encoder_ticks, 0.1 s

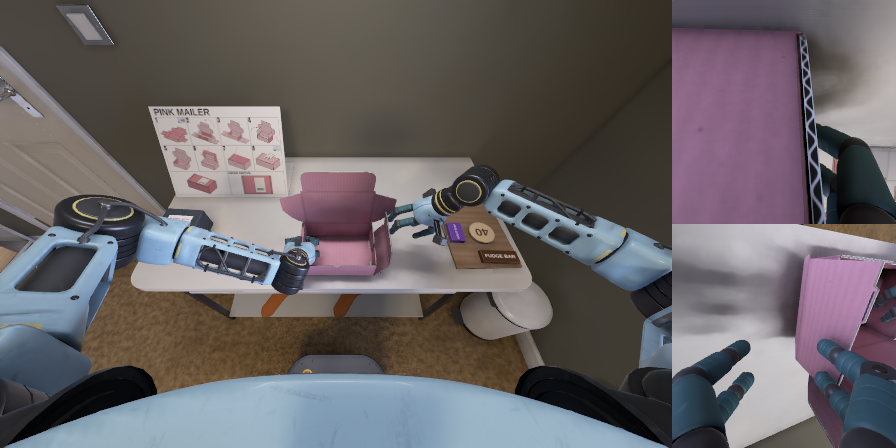R joints 53 61 -67 108 81 -63 -51, 474 -191 117, 17 38 -91, -6 92 38, 63, tips 18 -40 131, 19 39 131, -19 40 131, -19 -39 131. L joints 74 30 -122 112 10 -73 25, 467 96 33, 71 0 -70, -1 100 0, 7, tips 18 14 129, 19 -9 128, -19 -9 128, -19 13 129. Torso joints 698. Base. Head 0 55. Camera 124 -2 637, 57 0 -82, 0 -100 0
2651,2745,1284,3275,2970,1331,1473,63,18,-40,131,19,39,131,-19,40,131,-19,-39,131,2889,2394,654,3322,2159,1222,2337,7,18,14,129,19,-9,128,-19,-9,128,-19,13,129,698,0,0,2048,2048,2675

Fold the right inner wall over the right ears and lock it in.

2689,2668,1254,3287,2907,1296,1573,64,18,-40,131,19,40,131,-19,40,131,-19,-40,131,2879,2389,647,3312,2130,1215,2350,4,18,13,129,19,-6,127,-19,-5,127,-19,7,127,697,0,0,2048,2046,2674
